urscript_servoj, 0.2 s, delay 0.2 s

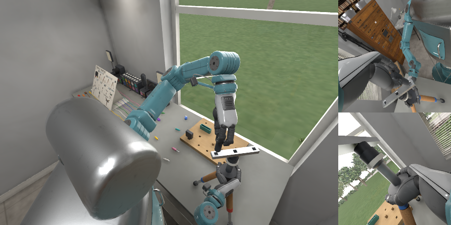R joints 50 4 -84 97 150 41 -18, 421 228 233, 8 99 -9, 100 -9 -3, 35, tips 16 21 123, 24 74 124, 7 67 124. L joints 120 60 -74 110 133 -85 -21, 349 191 472, -3 0 -100, -11 99 0, 20, tips 15 -30 124, 24 -62 125, 7 -67 125. Torso joints 343. Base. Camera 215 -142 863, -4 76 -65, 100 0 -6
servoj([0.8669, 0.0758, -1.4598, 1.6978, 2.6165, 0.7163, -0.3107]) # right
rq_move(163) # right
set_thumb([0.016, 0.021, 0.123]) # right
set_index([0.024, 0.074, 0.124]) # right
set_middle([0.007, 0.067, 0.124]) # right
servoj([2.0908, 1.0452, -1.2998, 1.9202, 2.3141, -1.4824, -0.3705]) # left
rq_move(201) # left
set_thumb([0.015, -0.030, 0.124]) # left
set_index([0.024, -0.062, 0.125]) # left
set_middle([0.007, -0.067, 0.125]) # left
set_torso([0.343])
set_base([0.000, 0.000, 0.0000])

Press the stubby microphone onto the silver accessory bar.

servoj([0.8646, 0.0758, -1.4595, 1.6953, 2.6056, 0.7132, -0.3096]) # right
rq_move(202) # right
set_thumb([0.015, 0.034, 0.121]) # right
set_index([0.023, 0.065, 0.123]) # right
set_middle([0.007, 0.063, 0.123]) # right
servoj([2.0823, 1.0516, -1.3003, 1.9336, 2.3069, -1.4728, -0.3758]) # left
rq_move(240) # left
set_thumb([0.016, -0.044, 0.119]) # left
set_index([0.024, -0.057, 0.123]) # left
set_middle([0.006, -0.058, 0.122]) # left
set_base([0.000, 0.000, 0.0001])
